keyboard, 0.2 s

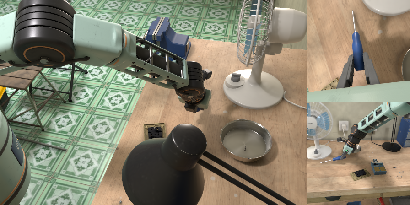R 108 725 729, 20 88 44, 91 0 -41, 19. Camera 775, -4 69 72, 100 5 0

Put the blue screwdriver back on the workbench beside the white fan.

> a2 f20 s4 x19
